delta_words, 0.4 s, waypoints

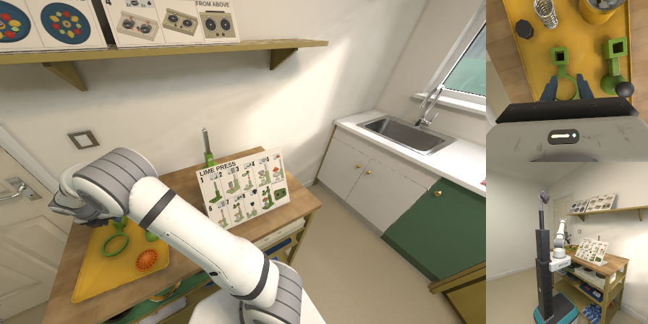R -536 620 378, -8 96 28, 96 0 27, 38. Base. Camera 726, 0 63 78, 100 0 0

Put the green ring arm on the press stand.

R left 14 down 1 near 14 tipaway 1 cw 1
